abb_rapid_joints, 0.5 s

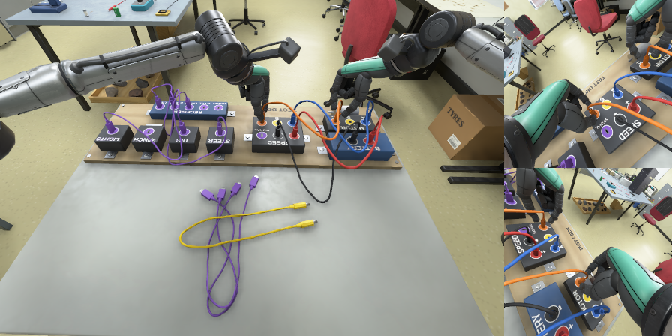R joints 82 52 -64 85 87 -63 -2, 617 -212 76, -8 12 -99, 85 53 0, 9, tips 15 30 125, 15 64 125, 7 43 73, -10 41 64, -21 39 58. L joints 96 26 -86 88 63 -61 54, 607 -25 75, -4 -16 -99, -96 27 -1, 9, tips 15 -30 124, 16 -64 126, 6 -43 73, -10 -41 64, -22 -39 56. Torso joints 199. Base. Head 0 40. Camera 162 0 401, 64 0 -77, 0 -100 0
T_ROB_R: MoveAbsJ [81.6,52.4,-64.4,85.0,87.3,-62.8,-2.0], vmax, fine, tool0;
T_ROB_R: g_MoveTo 8.9;
T_ROB_R: Set_thumb [14.9,29.8,124.5];
T_ROB_R: Set_index [15.1,64.1,125.5];
T_ROB_R: Set_middle [6.6,43.3,72.6];
T_ROB_R: Set_ring [-9.7,40.6,64.2];
T_ROB_R: Set_little [-21.3,38.8,58.5];
T_ROB_L: MoveAbsJ [96.1,26.2,-85.9,87.8,63.0,-60.6,54.5], vmax, fine, tool0;
T_ROB_L: g_MoveTo 8.9;
T_ROB_L: Set_thumb [15.2,-29.8,124.1];
T_ROB_L: Set_index [16.0,-64.0,125.7];
T_ROB_L: Set_middle [6.3,-43.4,73.3];
T_ROB_L: Set_ring [-9.6,-41.2,64.0];
T_ROB_L: Set_little [-21.6,-39.2,56.4];
Set_torso [199.0];
Set_base [0.0,0.0,0.0];
Set_head [0.0,39.9];

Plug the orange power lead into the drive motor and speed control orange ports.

T_ROB_R: MoveAbsJ [83.3,53.4,-66.6,91.2,77.7,-62.8,2.9], vmax, fine, tool0;
T_ROB_R: g_MoveTo 8.4;
T_ROB_R: Set_thumb [14.7,30.2,124.5];
T_ROB_R: Set_index [15.1,63.5,125.3];
T_ROB_R: Set_middle [6.6,43.5,73.4];
T_ROB_R: Set_ring [-9.7,40.2,65.6];
T_ROB_R: Set_little [-21.5,38.9,60.0];
T_ROB_L: MoveAbsJ [99.7,20.8,-88.7,85.9,59.3,-68.2,54.5], vmax, fine, tool0;
T_ROB_L: g_MoveTo 8.4;
T_ROB_L: Set_thumb [15.1,-30.1,124.1];
T_ROB_L: Set_index [15.7,-63.5,125.6];
T_ROB_L: Set_middle [6.3,-43.7,73.9];
T_ROB_L: Set_ring [-9.7,-40.0,65.9];
T_ROB_L: Set_little [-20.7,-39.2,58.8];
Set_base [-0.1,-0.1,0.0];
Set_head [0.2,39.8];
